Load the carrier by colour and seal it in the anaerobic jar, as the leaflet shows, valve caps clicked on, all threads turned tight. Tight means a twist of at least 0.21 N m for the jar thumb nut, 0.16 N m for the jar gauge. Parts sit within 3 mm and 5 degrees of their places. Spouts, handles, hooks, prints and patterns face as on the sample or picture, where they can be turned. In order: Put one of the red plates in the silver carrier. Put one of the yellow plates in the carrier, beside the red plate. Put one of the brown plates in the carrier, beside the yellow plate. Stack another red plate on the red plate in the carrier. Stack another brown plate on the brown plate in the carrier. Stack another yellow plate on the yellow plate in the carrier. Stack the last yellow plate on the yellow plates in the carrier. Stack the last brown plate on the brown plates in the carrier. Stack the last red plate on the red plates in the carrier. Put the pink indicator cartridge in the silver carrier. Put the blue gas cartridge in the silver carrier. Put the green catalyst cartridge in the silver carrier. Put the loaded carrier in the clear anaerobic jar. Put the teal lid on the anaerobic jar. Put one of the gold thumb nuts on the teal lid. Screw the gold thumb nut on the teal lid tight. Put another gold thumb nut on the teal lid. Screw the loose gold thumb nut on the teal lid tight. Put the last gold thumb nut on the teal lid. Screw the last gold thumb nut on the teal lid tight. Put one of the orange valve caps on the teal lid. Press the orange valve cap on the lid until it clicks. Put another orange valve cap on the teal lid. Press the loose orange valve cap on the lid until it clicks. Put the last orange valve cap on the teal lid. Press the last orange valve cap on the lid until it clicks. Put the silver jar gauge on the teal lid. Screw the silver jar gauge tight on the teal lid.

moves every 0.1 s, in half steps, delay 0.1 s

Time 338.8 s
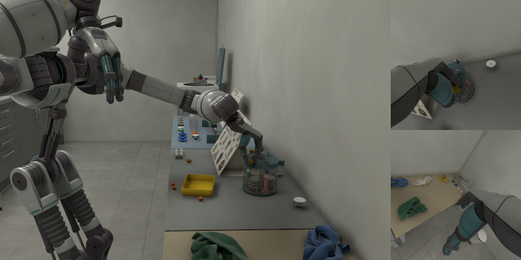C514 R443529474499600501552501415119t521486652i530630654m506630655e348516426 L557613587500600501407500464019t522462653i534423654m509421654e495567685

L498506502498620502500t500489497i499504499m500504499e463466613
L498506504498612500500
L500504504496600500500t499491498e472462577
L500506502496592500500e480460556
L500506502498584502500
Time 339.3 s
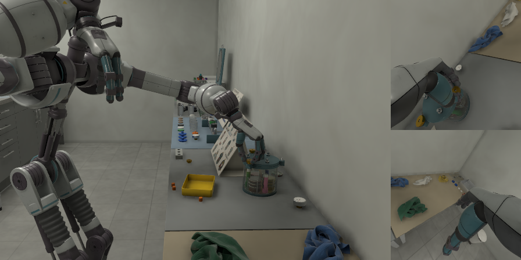C514 R443529474499600501552501414119t521486652i530630654m506630655e348516426 L557613587500600501415499553018t523461653i534423654m509422654e488557706

L500506502498578502500m500503499
L502504502498574500500t499492498i499503499
L502504502496570500500t499493498
L502504500498564500500t499494498
L502504500498532500500t499497500i500502500m500501500
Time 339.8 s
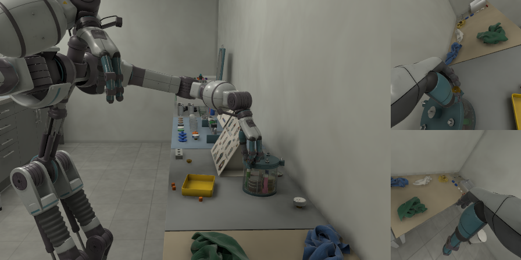C514 R443529474499600500552501414119t521486652i530630654m506630655e348516426 L557613588500600501463499593019t522461653i533423654m509421654e489555707

L502504498498488500500t499500500i500501500m500499500e498496504
L500504498498450500500t499500500i500499500e491510513
L500504498500432500500t500500499m500499500e484544505
L500502498500426500500t501500500i500498500m500499500e479576492
L502498498500420498500t501502500i500498500m500499500e482586473
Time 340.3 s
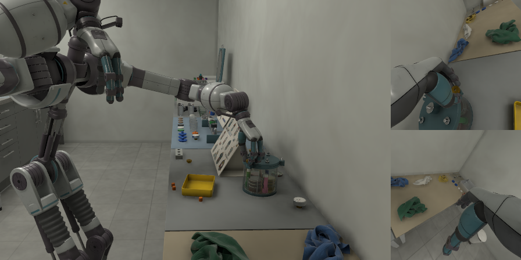C514 R443529474499600501552501414119t521486652i530630654m506630655e348516426 L557614587499600500431499572022t522463653i533422654m509419654e486562707

L500500498500412498500t501503500i500497500m500498500
L500502496500404498500
L502498496502394498500t500501500m500499500
L502500496502386500500t499501500i500499500
L502502496502382500500m500501500e530542381
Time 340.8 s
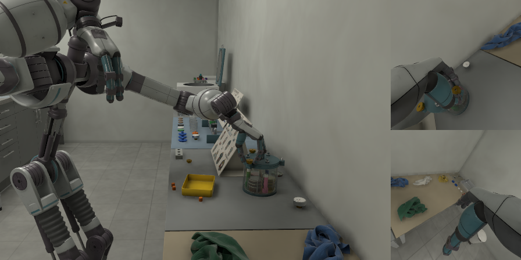C514 R443529474499600500552501414119t521486652i530630654m506630655e348516426 L557613587499600498400499493027t522465653i533419654m509417654e488576692

L502500496504388500500t499499500i500501500
L500500496504416500500t499496500i500503500m500504500e522518402
L498500496504444500500t499500500i500500501m500501500e525482442
L500500500504468500500t500497500i500501500m500502500e537430485
L498500502504506500500t501493498i500502499m500504498e530422524
